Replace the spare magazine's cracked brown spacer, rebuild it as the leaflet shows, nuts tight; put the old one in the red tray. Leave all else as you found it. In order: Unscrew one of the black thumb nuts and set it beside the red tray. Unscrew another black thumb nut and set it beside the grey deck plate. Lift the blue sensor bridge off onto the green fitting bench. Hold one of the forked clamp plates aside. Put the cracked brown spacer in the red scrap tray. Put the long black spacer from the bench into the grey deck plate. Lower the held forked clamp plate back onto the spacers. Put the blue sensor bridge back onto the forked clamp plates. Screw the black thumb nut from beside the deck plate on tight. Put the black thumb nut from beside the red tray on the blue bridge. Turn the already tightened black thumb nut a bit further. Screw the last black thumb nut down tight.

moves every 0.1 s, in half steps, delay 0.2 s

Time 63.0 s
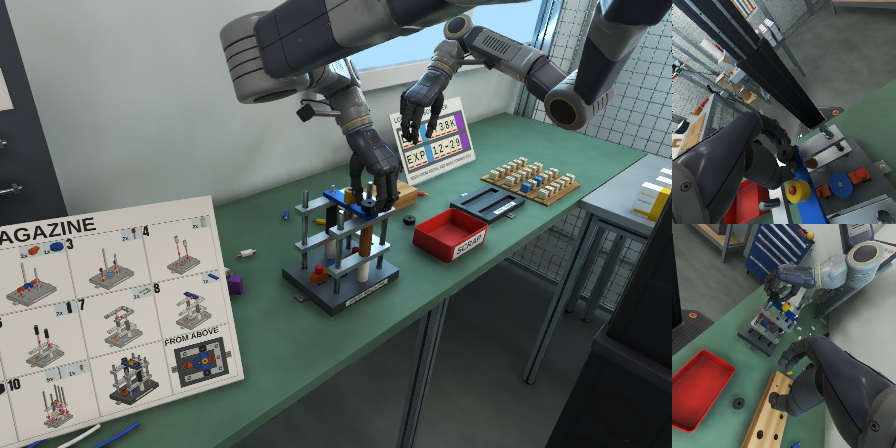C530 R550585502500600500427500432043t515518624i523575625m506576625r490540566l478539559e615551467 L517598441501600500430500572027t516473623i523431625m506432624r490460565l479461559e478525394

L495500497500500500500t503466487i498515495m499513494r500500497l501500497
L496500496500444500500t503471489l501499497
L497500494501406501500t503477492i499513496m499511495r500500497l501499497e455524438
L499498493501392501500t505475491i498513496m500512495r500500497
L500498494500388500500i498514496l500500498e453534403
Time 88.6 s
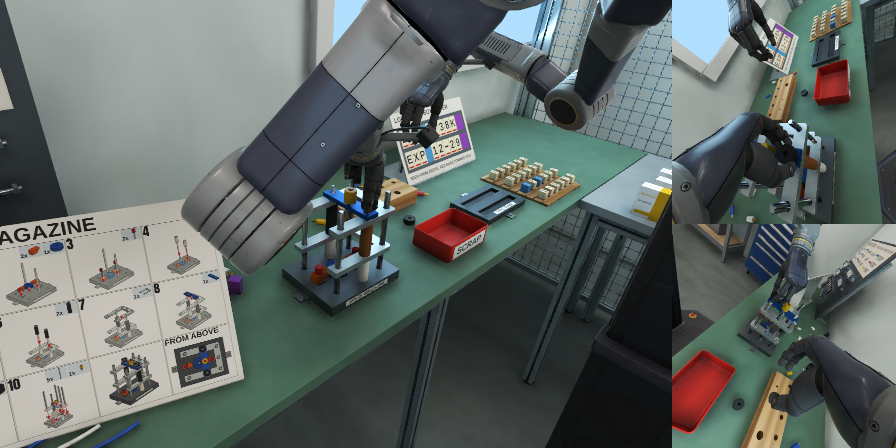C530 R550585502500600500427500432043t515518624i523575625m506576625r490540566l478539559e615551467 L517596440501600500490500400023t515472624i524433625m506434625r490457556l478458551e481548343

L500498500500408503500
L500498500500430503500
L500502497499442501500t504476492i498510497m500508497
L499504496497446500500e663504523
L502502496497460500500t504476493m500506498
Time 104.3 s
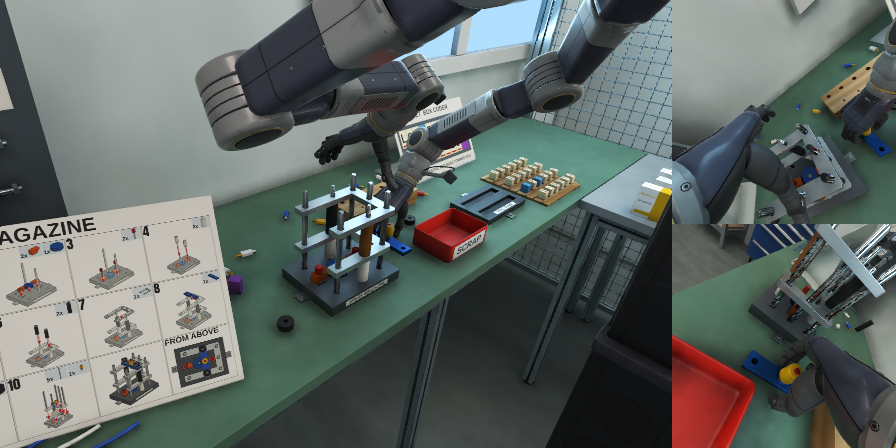C530 R536644486500600500427500432044t515517624i524576625m506576625r490540566l479539559e604545475 L513590453500600500568500426096t515537607i521370607m504370608r487372606l469378587e474534379

R500492494 L500504497t500496504i500503503m500503503r500504504l501502503
R499474496t500502500 L500516497t500495503i500503502m500501501
R500450500500504500500i500499500m500499500 L502530496t500498501i500503502m500502502r500502502
R504428502500508500500t501500500e551470524 L502542496t500498501i500503502r500502502
R508424503500516500500t501499500e557466524 L502548496t500491506i500506504m500504502r500501501
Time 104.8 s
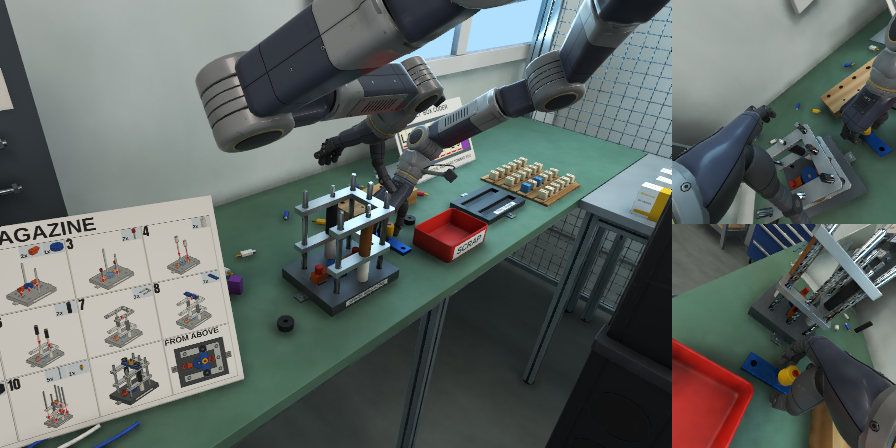C530 R536643485500600500427500432042t514519625i524576625m506576625r490540566l479539559e606545476 L513591453500600500568500426096t515535608i521371608m504371609r488371606l470377586e474535379

R512438508500528500500e556474512 L502550496t500499502i500500501m500501501
R514452512500534500500e554480503 L502546496t500494504i500503502m500503502
R513456515499536501500e550480501 L502536496t500504497i500498499m500501501
R514456512497536500500e547478501 L500522497t500496503i500507505m500509507r500508506l502507507
R514454512499536499500 L500508497500498500500t500492505i500511508m500511509r500512509l502510509
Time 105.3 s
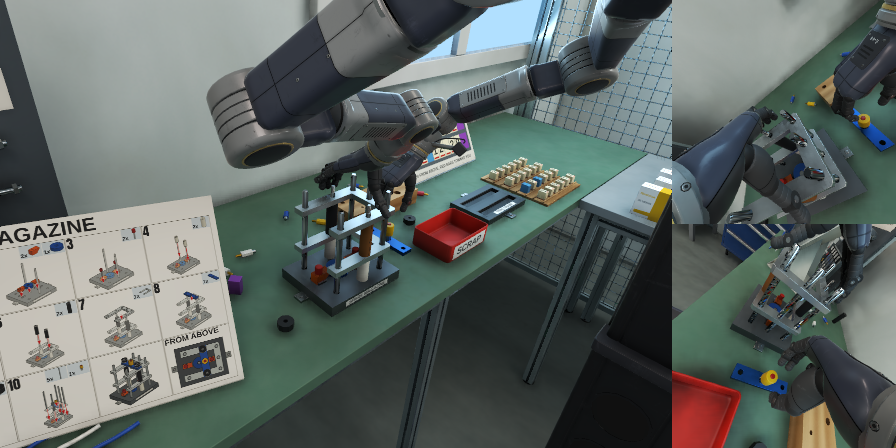C530 R538625488500600501415500448042t515518625i524575625m506575625r490540566l479539559e622537480 L513605453500600500568500426096t515529613i521376612m504374611r488374609l470378588e477539377

R514454512500536500500 Lt500495505i500512508m500511508r500513509l501510509
R513456515500538500500 Lt500502498i500501500m500503502r500505503l500504503
R512456513500538500500 Lt500494503i499504501m500500498
R514456512500536500500 Lt501482507i499508502m500501498r500501500
R514454512499536499500e525458510 Lt501475510i499511504m500503499r500503501
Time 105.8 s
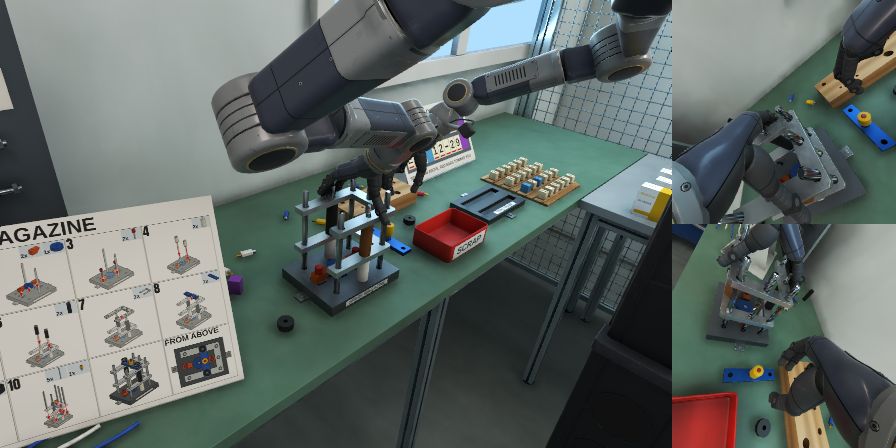C530 R542613492500600500402500481042t515518625i524575625m506575625r490540566l479539559e635530480 L513607453499600500568501427096t515529614i521381617m504383620r488383616l472389597e478540377

R514454512499536499500e524466506 Lt500480508i500512505m500505501
R514456512500536500500 Lt500478507i500517507m500510504r500506502l500503503
R512456511500538500500
R514456512499538499500 Lr500505502
R514456512499538499500 Lt499479507r500504501
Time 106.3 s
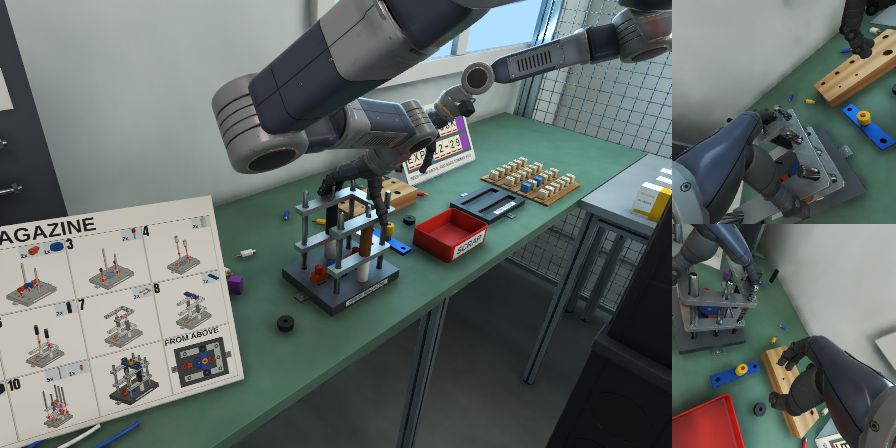C530 R545601496500600500401500516042t515518625i524575625m506575625r490540566l479539559e643521480 L513607453499600500568500427096t515523617i521382616m504382618r488382615l471388597e478540377

R514456512500536500500
R511458512501534499500
R509464510501530499500
R508474506500522500500
R505484503500512500500
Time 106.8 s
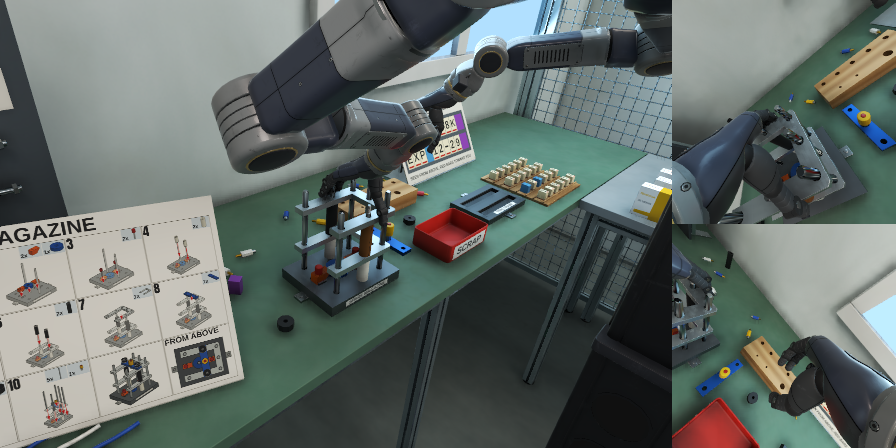C530 R549590500500600500411500546042t515518625i524575625m506575625r490540566l479539559e648527472 L513607453499600500568501427096t515522617i521382616m504383619r488382615l472391599e478540377

R501492499
R500496497
R500498497500500500500
hold
Lt500481506i499517507r500503501
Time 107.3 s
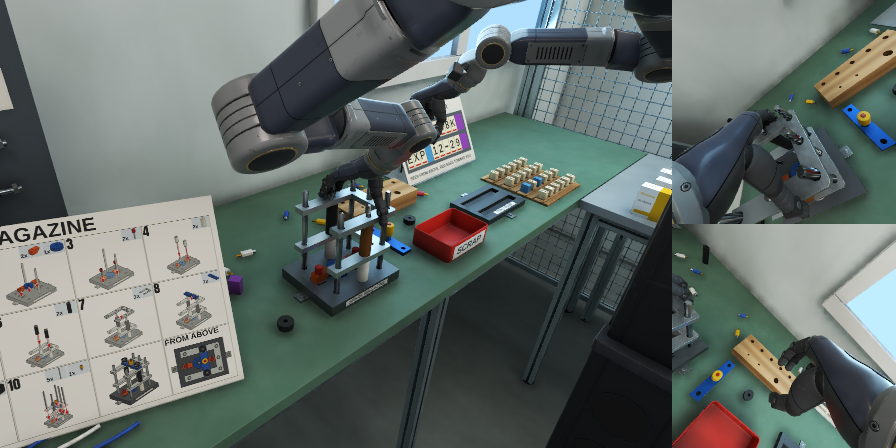C530 R550585502500600500419500558042t515518625i524575625m506575625r490540566l479539559e649528471 L513607453499600500568501427096t515522617i521382616m504383619r488382615l472391599e478540377

hold
R499500493
hold
R499498496
hold
L500502497499500499500
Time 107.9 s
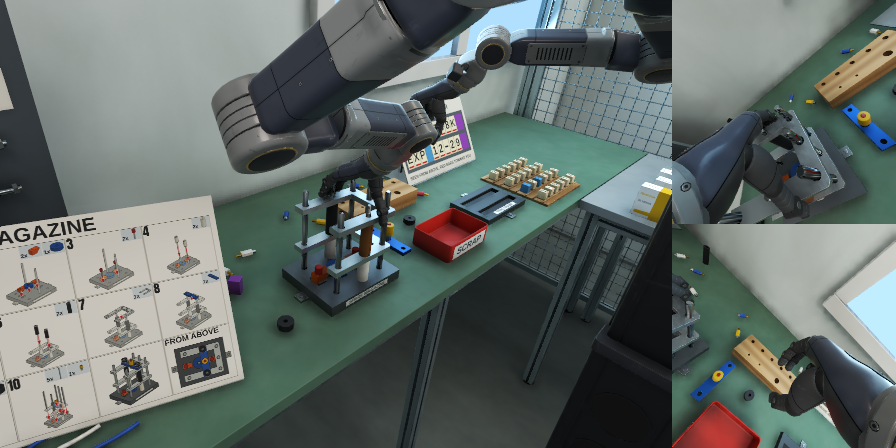C530 R550585502500600500419500558042t515518625i524575625m506575625r490540566l479539559e649529470 L513607453499600500568501427096t515522617i521382617m504383619r488382615l472391599e478540377

L500500497t500482506m500510503
L500492497
L502484496
L502476496
L502468496
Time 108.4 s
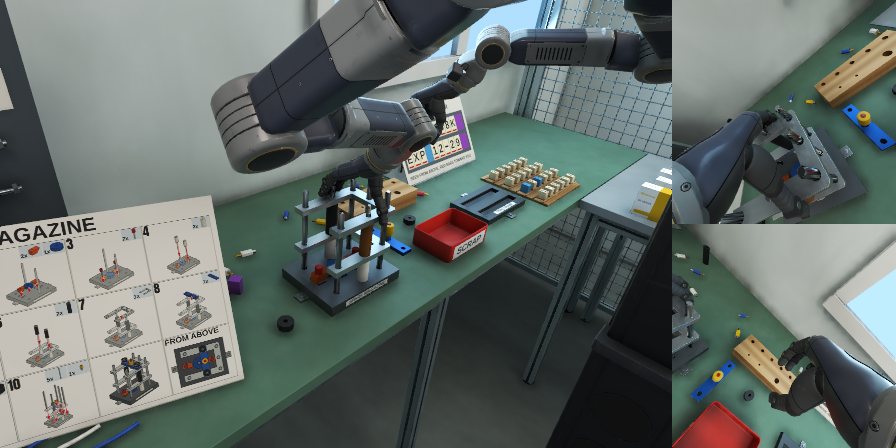C530 R550585502500600500419500558042t515518625i524575625m506575625r490540566l479539559e649529471 L513607453499600500568500427096t515522617i521382617m504383619r487382615l472391599e478540377

L502460496t499483506m500509502r501504502e490484507
L502456496e488482508
L502454496e490484507
L500456497
L500458497
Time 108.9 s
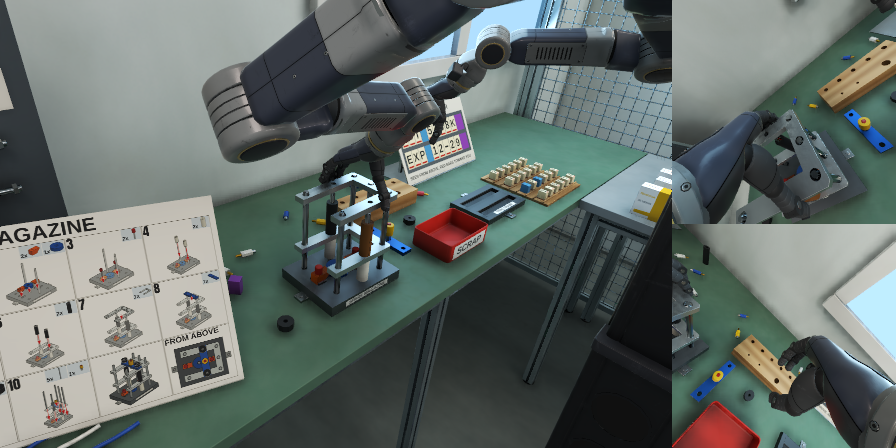C530 R550585502500600500419500558042t515518625i524575625m506575625r490540566l479539559e649528470 L513598453500600500568500427096t515523617i521382617m504383620r488383615l472391599e476537378

L499464499
L499476499
L500490497
Lt497482505i500517506m500508501r500504502
hold
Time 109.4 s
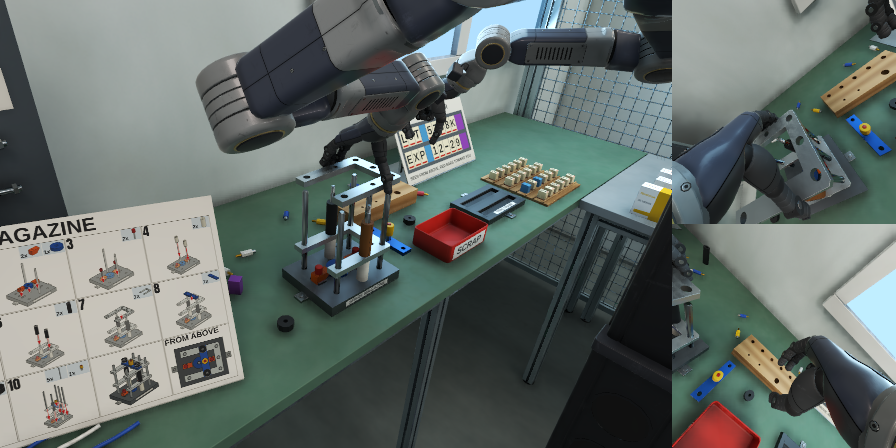C530 R550585502500600500419500558042t515518625i524575625m506575625r490540566l479539559e649529470 L513590453500600500568500427096t516523617i521382617m504384620r488383616l472391599e474534379

hold
Lt497484505i500518506r500506502
hold
hold
hold
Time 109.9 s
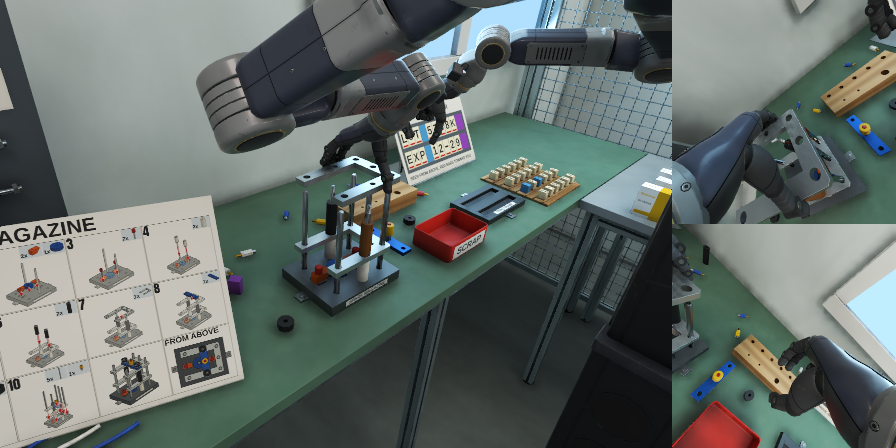C530 R550585502500600500419500558042t515518625i524575625m506575625r490540566l479539559e649529470 L513590453500600500568500427096t515522617i521382617m504383619r488383616l472391599e474535379

L491486487
R499498493t500501500 L483474472
R491498481t500506499i500498500m500498500r500500499 L471464456e468480461
R485500465t500501500i500501500m500500501r499500500 L461458441e461474444
R473502446i500499500m500499500r499500500 L451458428e460474423
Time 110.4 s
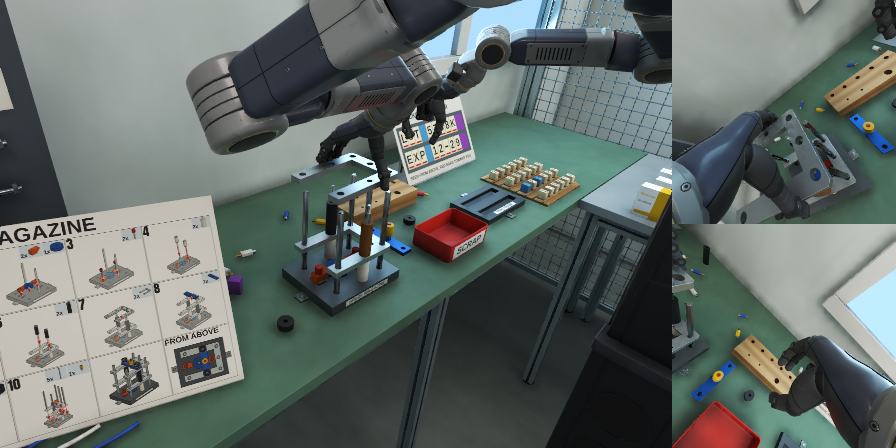C530 R550585501500600500419500558042t515519625i524575625m506575625r490540566l479539559e649529470 L511586449500600500568500427096t515522617i521382617m504383619r488383616l472391599e472534376

R464502427r500500501 L449466419e462472410
R461502417 L446472419e467466403
R458504414r501500500 L445476418t496485505i501518507r501505502e475460394
R457504413 L445478418e485454387
R457504413 L446478419e495448384
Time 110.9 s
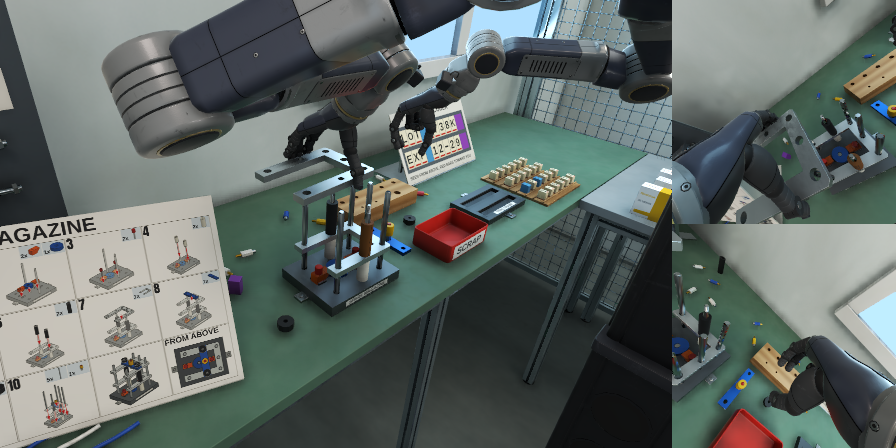C530 R541586484500600500419500558039t515520625i524574625m506574625r490540566l479539559e643537468 L496577429500600500568500427096t515522617i521382617m504384619r488383616l472391599e462526354

R458504414 L446478419e506440381
R458504414 L446478419e518430382
R459504413e430540479 L450480424e529426391
R461504414 L457480431e536432406
R462504421 L467484449e532444434
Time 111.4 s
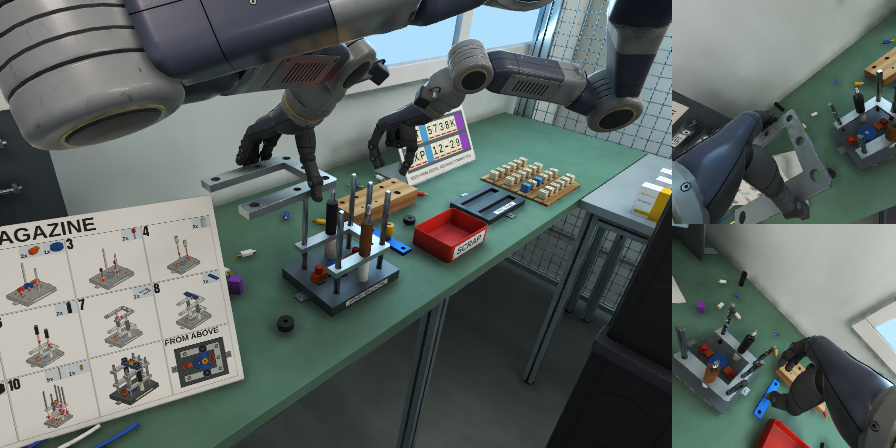C530 R528587460500600500419500558039t515520625i524574625m506574625r490540566l479539559e627550464 L481572407500600500568500427096t514523617i522382617m504384619r488383616l471391599e462511321

R466502429 L479488468t498485505r500506502
R476502446499500499500 L491494484
R486502467
R495502486
hold
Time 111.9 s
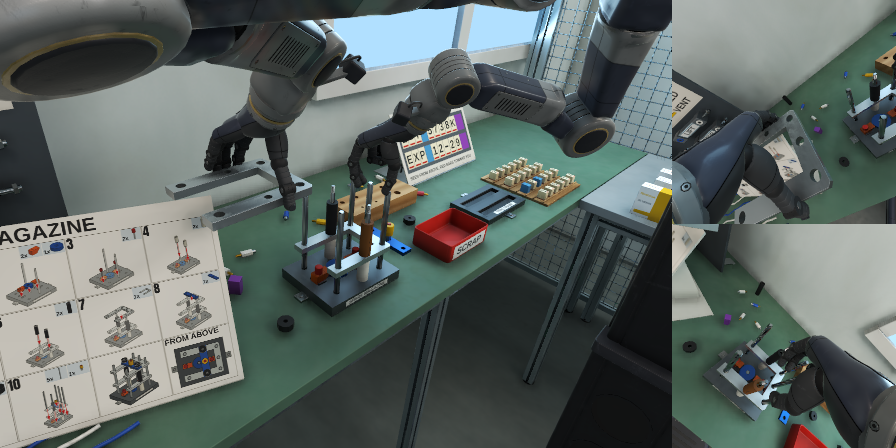C530 R518588441501600500419501558039t515520625i524574625m506574625r490540566l479539559e611559454 L474569397500600500568500427096t514523617i522383617m504384619r488383616l471391599e470498304

hold
Lt499485505i499518506r499505502
hold
hold
hold
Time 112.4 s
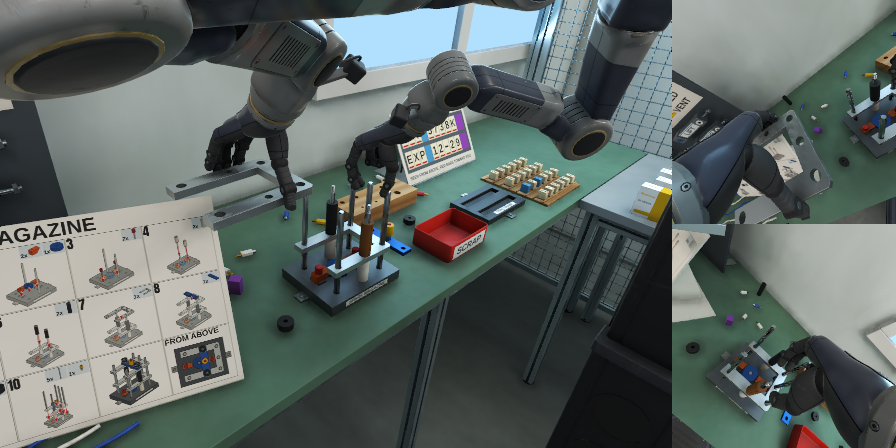C530 R518588440500600500419501558039t515520625i524574625m506574625r490540566l479539559e610560452 L474569397500600500568500427096t515523617i521383617m504384619r488384616l471391599e470498304

R504498502 L504496502
R505498503
hold
hold
Lt497486504r501506502
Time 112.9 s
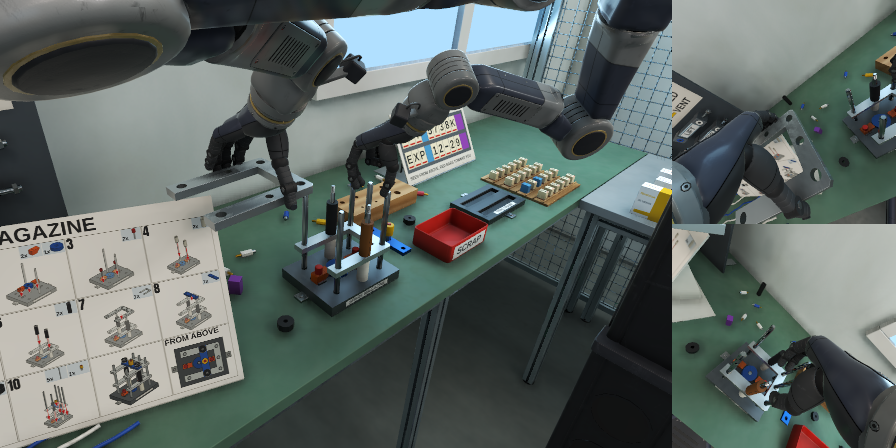C530 R518588441500600500419501558039t515520625i524574625m506574625r490540566l479539559e610560453 L474569397500600500568500427096t516523617i521383617m504384619r487384616l471391599e470498304

R503506500t500503500m500499500
R503518500t500508499i500497500m500497500r500500499l500500499
R503536500t500503500i500499500m500499500r499500500l500500501
R503552500t500499500i500499500m500499500
R504560502l500500501 Lt496487504i501519507
R504562502
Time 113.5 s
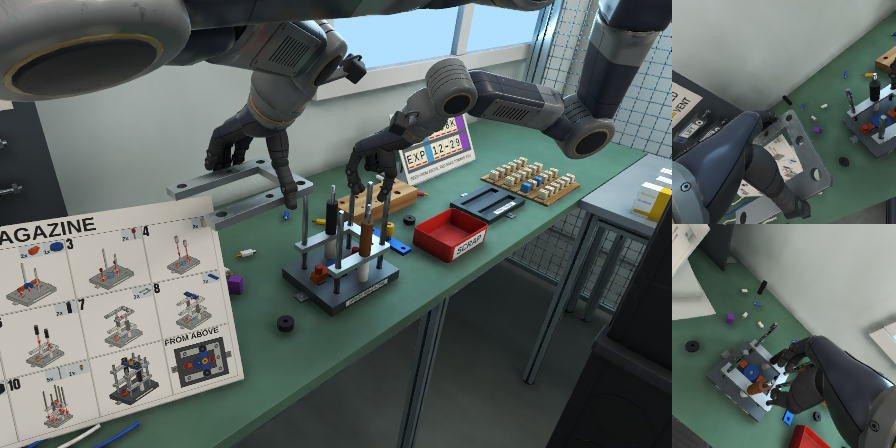C530 R518592441500600500419501558032t515525624i524572625m506572625r490540566l479539559e611559453 L474569397500600500568500427096t516522617i521382617m504384619r488384616l471391599e470498304

R503556500
R503542500
R503526500t500508500i500493500m500493500
R503510500501498501500t500512500i500489500m500488500
Rt500509500i500491500m500492500
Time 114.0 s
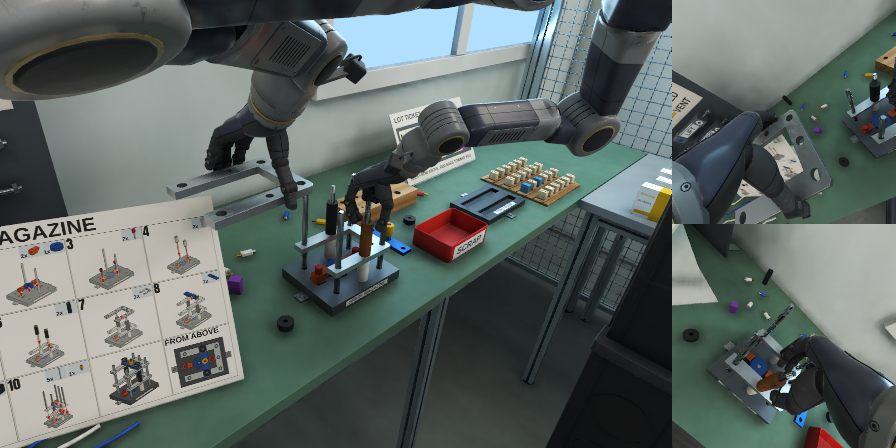C530 R518608441500600500419501558036t515521624i524572625m506572625r490540566l478539560e613558454 L474569397500600500568500427096t516522617i522382617m504384619r488384615l471391599e470498304

R503498500500500500500t500505499i500498500m500498499r500500499l501500499
R503498500500502500500t501510497i499497499m500498498r500500497l501500498
Rt502516495i499494498m500495498l501500497
Rt501513496i499495498m500495498r500500497
Rt502514496i499494498r500500497l501500497
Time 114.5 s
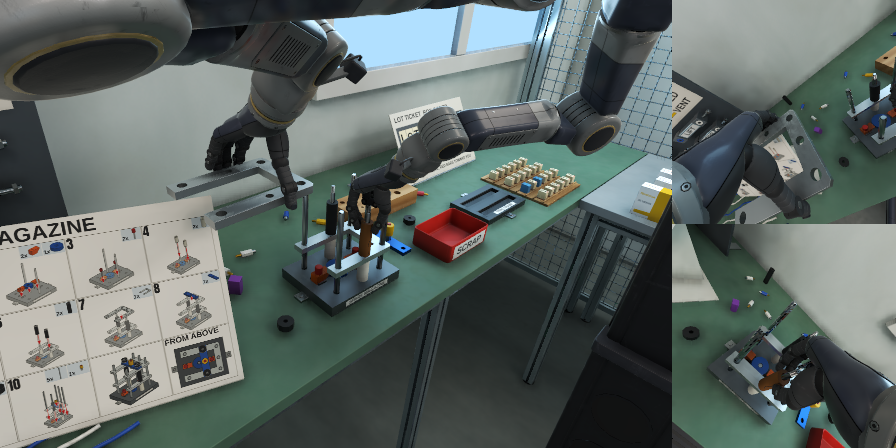C530 R518609441500600500419500558018t515530624i524564625m506563624r490540565l479539559e614558454 L474569397500600500568500427096t516522617i522382617m504384619r488384615l471391599e470498304

Rt502514495r500500497
R501492501t502516495i499493498m500495498r500500497l500500498
R503478500r500501497l500500498
R503458500l500500498
R501438501r500501497l500501498
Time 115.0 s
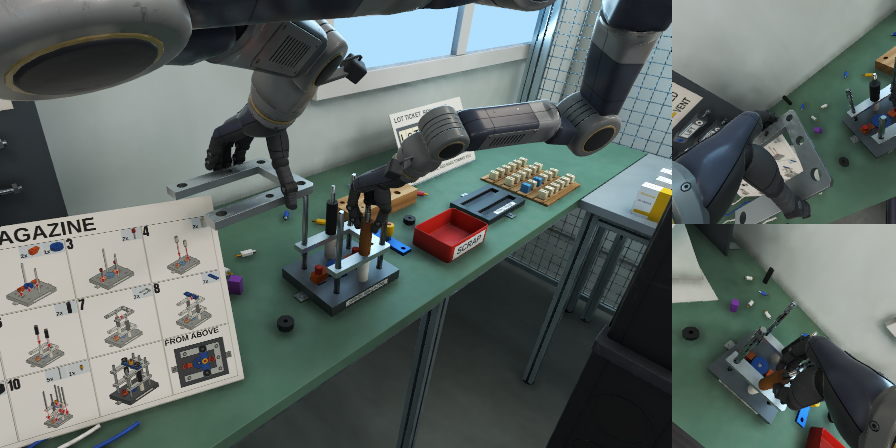C530 R518608441500600500419500558015t515532624i523563625m506561624r490540560l479540555e614558454 L474569397500600500568500427096t516522617i522382617m504384619r488384615l471391599e469498304

R501422501
R503414500 Lt495487504i500520507r500507503
R503410500r500501499l500501499e475508490
R503410500e466506495
R516420509e480500502
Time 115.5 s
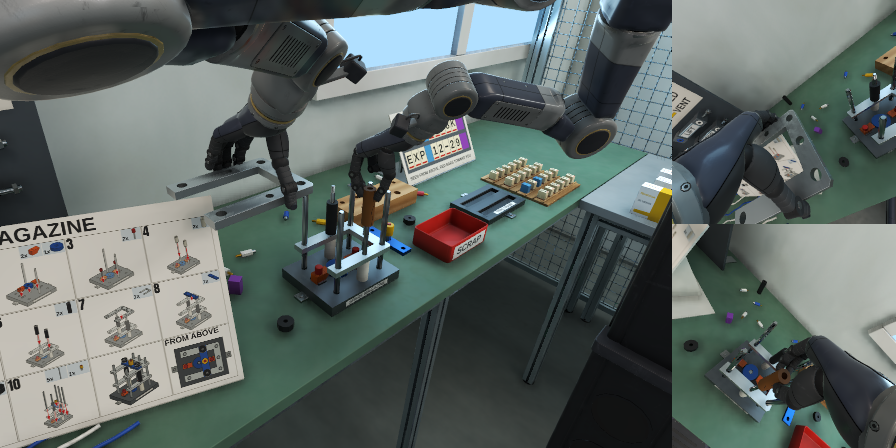C530 R518589441500600500419500559015t515532624i524564625m507561624r490541557l478541552e612559453 L474569397500600500568500427096t516522617i522382617m504384619r488384616l471391599e470498304

R545440529i499492498r500501499l500501499e521494511
R567462550e560478537
R582486561e593454562
R586512563e618438553 Lr500508503
R579538558t501512497i499493498m499495499r500501499e625434528
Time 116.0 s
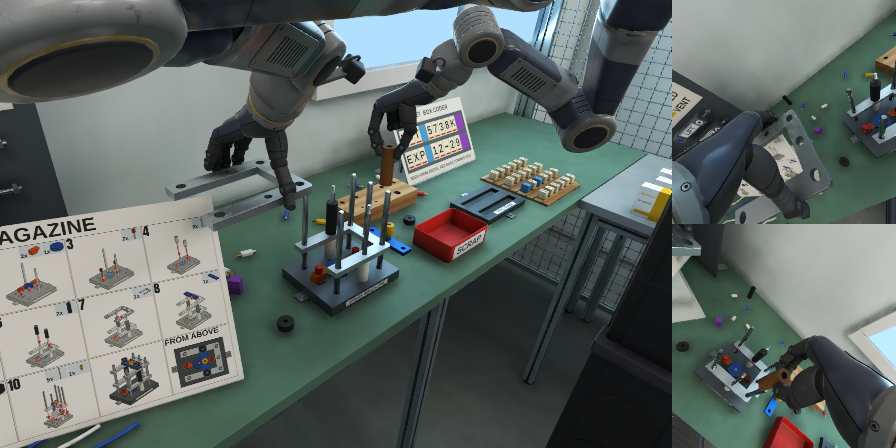C530 R525573447500600500419500558015t515533624i524564625m507562624r490542556l478542551e614557456 L474569397500600500568500427096t515522617i522382617m504384619r488384616l471391599e470498304

R572556551t501513496i499492498 L501498499
R570566548t501509497i499494498m499496499
R566568546t501510497
R564568547t502512496i499493498m500495498e568436495
R565568549t502514496i499492498e552432507
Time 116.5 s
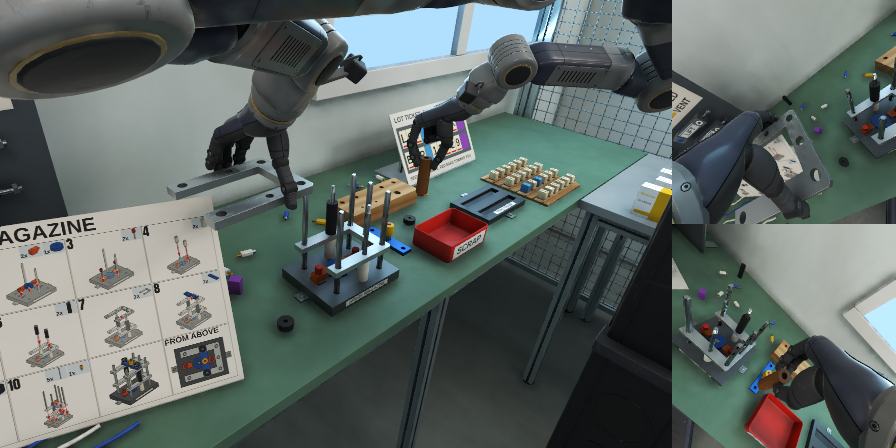C530 R548586464500600500419500558015t515532624i524564625m506562625r490543555l478542551e646539463 L474569398500600500568500427096t515523617i522382617m504384619r488384616l471391599e470498304

R567568550t502515495m500494497e541444501
R564566547i498491497m500493497e533464489
R561564544e525478486
R553554538t502513496i498492498m500494498e515486489
R537538526t502512497i499493498m500495498e507494493
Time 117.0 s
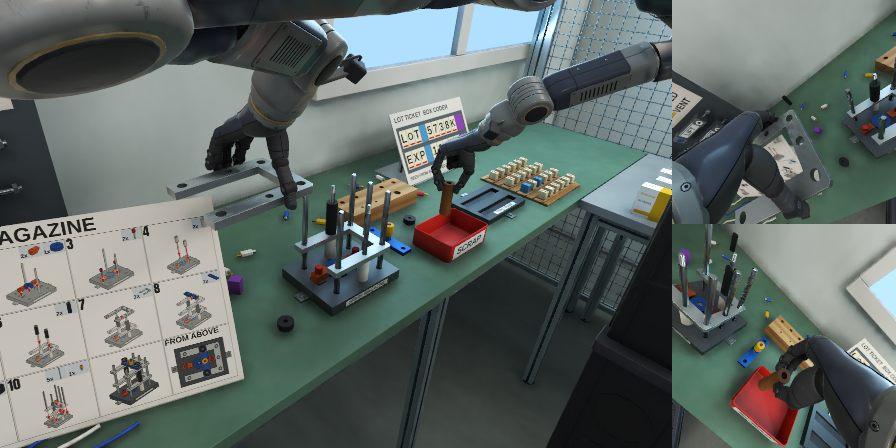C530 R566605478501600500419501558015t515533624i524564625m506561624r490543555l478542551e660524461 L474569398500600500568500427096t515523617i522382617m504384619r488384616l471391599e469498304

R522522515t501510497m500496498e503498497
R511508506e500498500
R503500500
Ri499494498m500496499
hold
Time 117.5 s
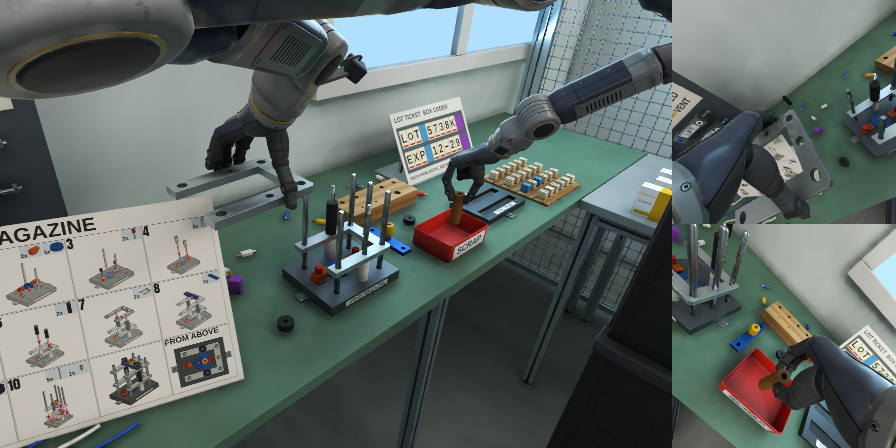C530 R574613483500600500419501558015t515532624i524563625m506561624r490543555l478542551e662522460 L474569398500600500568500427096t515523617i522382617m504384619r488384616l471391599e469498304

hold
hold
R500500497 Lt497487504i500521507m500509502r500509504
hold
hold
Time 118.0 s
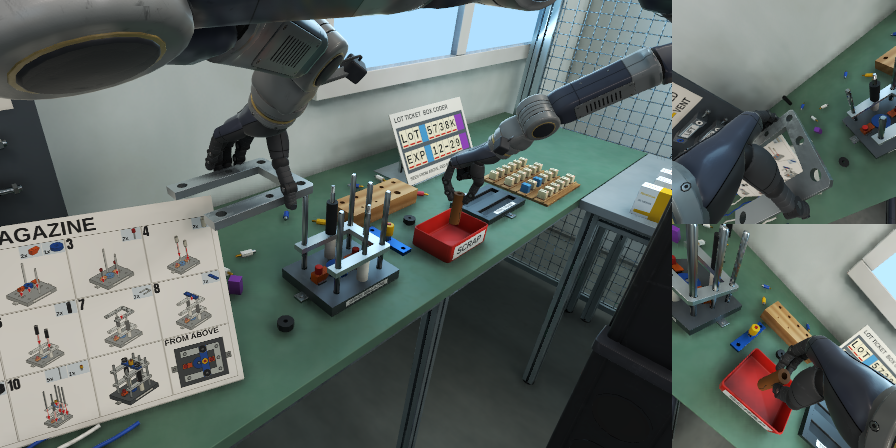C530 R573613483501600500419501558015t515532624i524564625m506561624r490543555l478542551e662522460 L474569398500600500568500427096t515523617i522382617m504384619r488384616l471391599e470498304

Lr500510504
hold
R501500499
R501510499
R501526499
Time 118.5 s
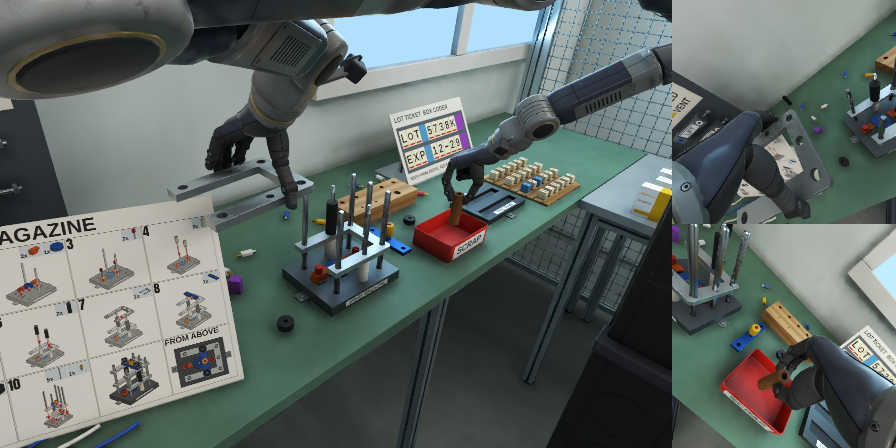C530 R573613483501600500419501558015t515532624i524564625m506561624r490543555l478542551e662522459 L474569398500600500568500427096t516523617i522383617m504384619r488384617l471391599e469498304

R501542499
R501554499
R501550499
R501540499
R501528499m499495498
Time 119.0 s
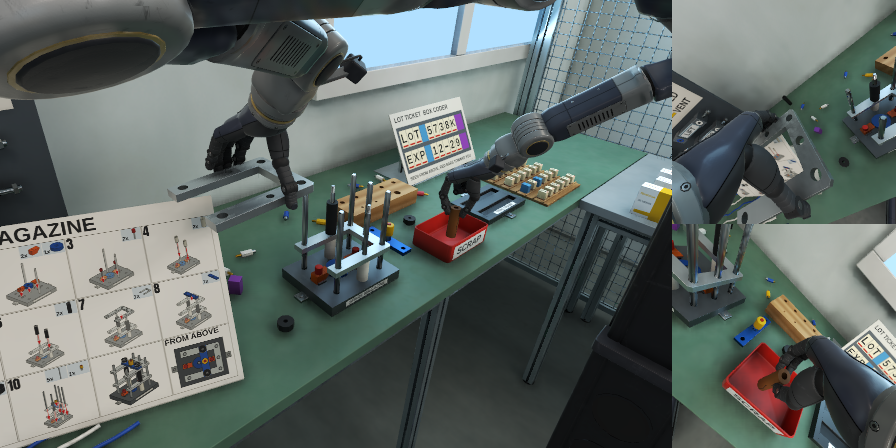C530 R573624483501600500419501558015t515532624i524564625m506561624r490543555l478542551e660528457 L474569398500600500568500427096t516523617i522383617m504384619r488384617l471391599e469498304

R501518499t501508498i499495499m500496498
R501508499t500503499i500498499m500499499
R501502499t500499500i500501500m501501500
Rt500498500i500502500m500502500
Rt500497500i500503500m500503500 Lt495487504i500521507r501510504
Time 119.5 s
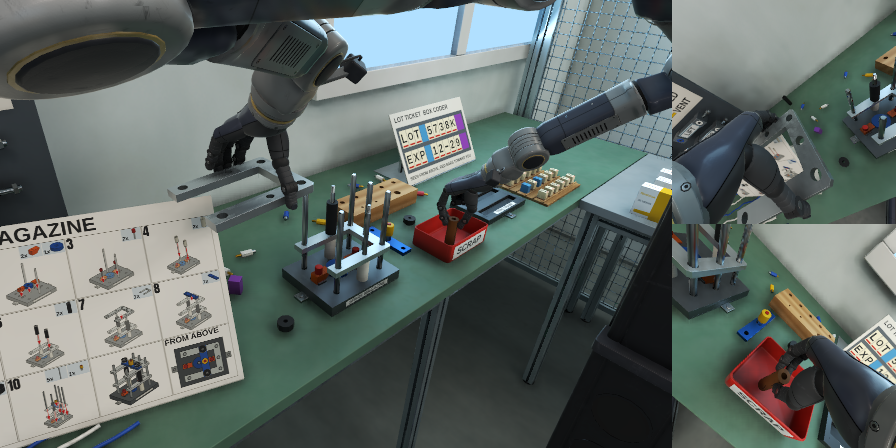C530 R573630483501600500419501558016t515531624i524564625m506561624r490543555l478542551e657533455 L474569398500600500568500427096t516523617i522383617m504384619r488384617l471391599e469498304

Rt500496500i500504500m500504500
Rt500490500i500509500m500510501r500499502l500500502
Ri500507500m500509501r500498506l501498505
Rr500498504l501497506
Rm500503500r500498507l500499503
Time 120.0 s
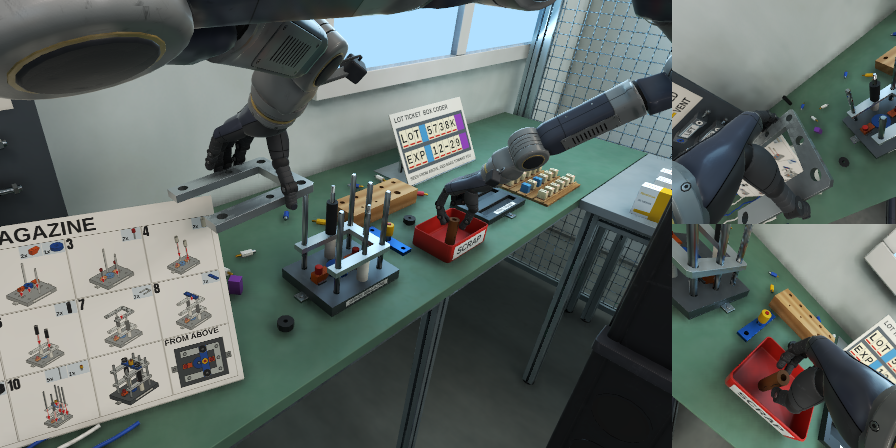C530 R573630483501600500419501558027t515526624i524569625m507567625r490543556l478542551e657533455 L474569398500600500568500427096t516523617i522383617m504384620r488384617l471391599e469498304

R501498499l500500502
R501484499r500500504l500500502
R500466500r500500502
R481456503r500500502
R456454505l501500501
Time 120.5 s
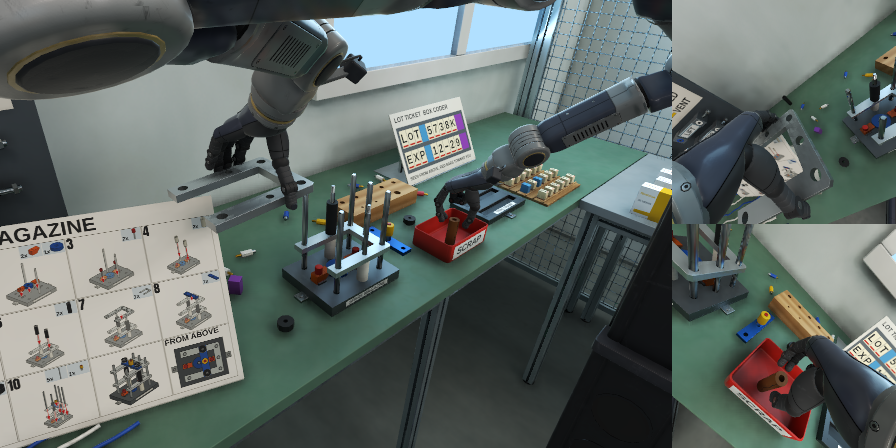C530 R573628483501600500419501558039t515520624i524574625m506574625r490540564l478540557e658533455 L474569398500600500568500427096t516523617i522383617m504384620r488384617l471391599e469498304

R430468509e458510549
R411488515l501500501e436528552
R401498516e424536544
R401498516l500499501e419534538
R403496515e416532532
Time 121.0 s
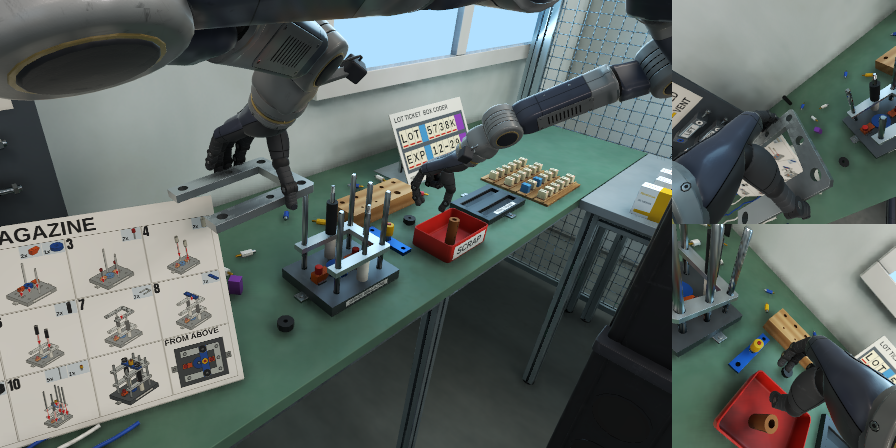C530 R555620486501600500419501558039t515519624i524574625m506574625r490540566l479540559e650533466 L474569398500600500568500427096t516523617i522383617m504384620r488384617l471391599e469498305

R403496515e413528529
R403496515e411520526
R403498515e405514523 Lt494486504i501522507
R403498517e404506522
R403498517e401498519
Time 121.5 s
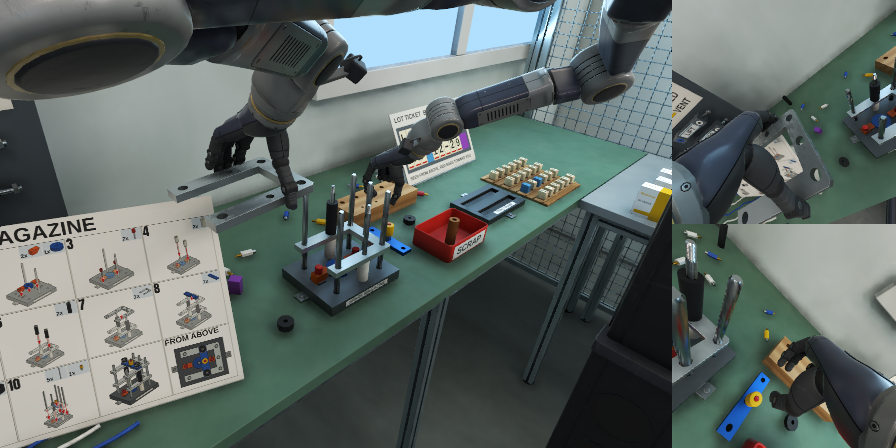C530 R527619491501600499419501558039t515519624i524574625m506574625r490540566l479539560e626540476 L474569398500600500568500427096t516523617i522383617m504384620r488384617l471391599e470498304

R403496517e400492514
R403496517e398486509
R408496518e398482503
R416494517e404480495
R434494513e424482490
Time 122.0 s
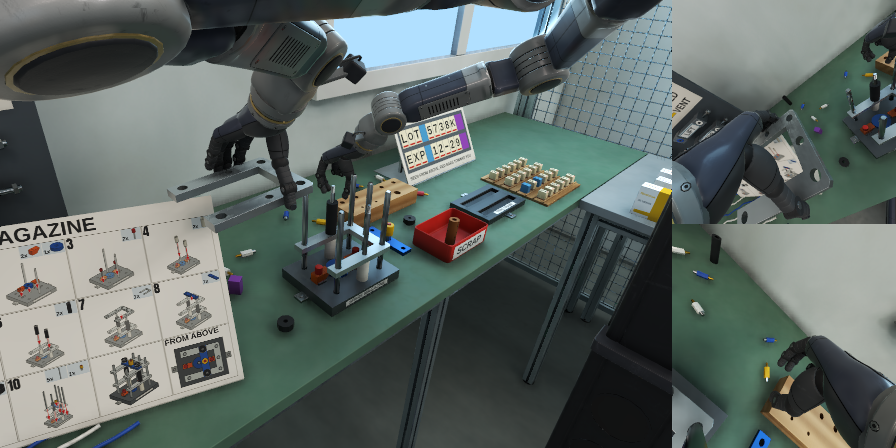C530 R500619495501600499419501558039t515519624i524574625m506574625r490540566l479539560e598539481 L474569398500600500568500427096t515523617i522383617m505384620r489384617l471391599e470498304

R456496510
R481498506 Lt496486504i500522507m499509502
R498496504
hold
hold
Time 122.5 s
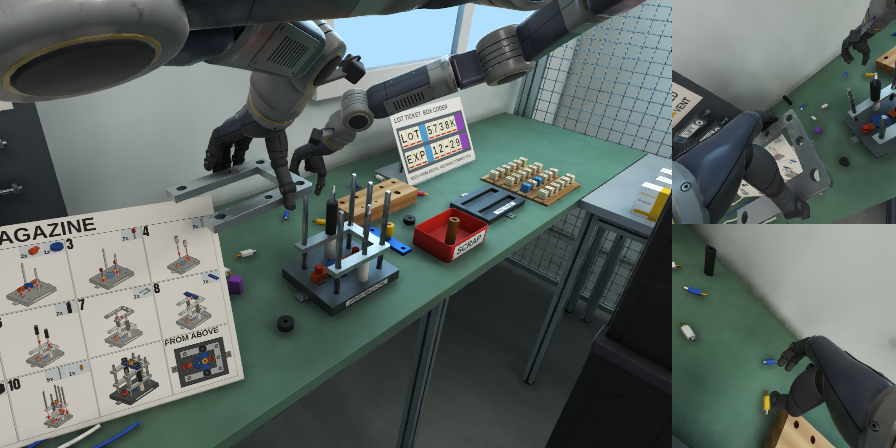C530 R486618498501600500419501558039t515519624i524574625m506574625r490540566l479539560e580535479 L474569397500600500568500427096t515523617i522383617m505384620r488384617l471391599e470498304

hold
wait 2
R504500502
hold
R506498500
hold
